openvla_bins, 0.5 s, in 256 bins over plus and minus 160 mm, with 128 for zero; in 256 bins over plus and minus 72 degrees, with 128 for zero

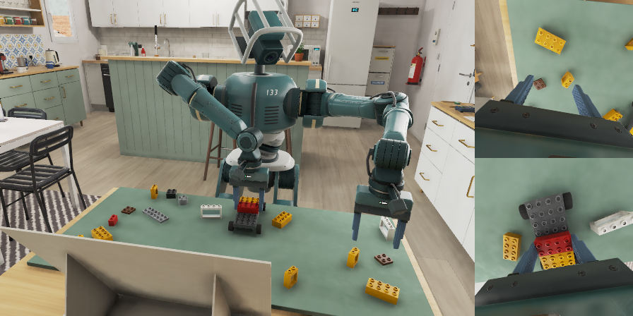R 34 145 964, -1 94 33, -98 -7 17, 63. L 320 186 739, 0 93 37, -93 -13 33, 77. Base. Camera 546, 1 -93 -36

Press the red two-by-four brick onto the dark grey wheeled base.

128 126 128 128 128 128 173 128 128 128 128 128 128 179 128 128 128
